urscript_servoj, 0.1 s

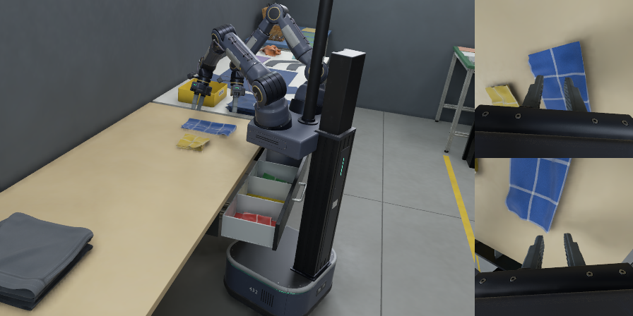R joints -18 51 -11 102 14 41 -41, 412 -53 885, -22 30 -93, 62 -69 -37, 30. L joints -21 70 0 65 -40 70 43, 560 70 886, -3 37 -93, -2 -93 -37, 31. Torso joints 580. Base. Camera -880 1708 1633, 52 -74 -42, -79 -61 8
servoj([-0.3097, 0.8946, -0.2000, 1.7861, 0.2431, 0.7085, -0.7192]) # right
rq_move(185) # right
servoj([-0.3607, 1.2260, -0.0058, 1.1339, -0.7057, 1.2147, 0.7536]) # left
rq_move(183) # left
set_torso([0.580])
set_base([0.000, 0.000, 0.0000])

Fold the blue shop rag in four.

servoj([-0.3730, 0.8856, -0.2430, 1.7750, 0.1979, 0.7348, -0.7368]) # right
servoj([-0.3340, 1.1340, 0.0152, 1.2726, -0.7319, 1.1176, 0.6927]) # left
set_torso([0.579])
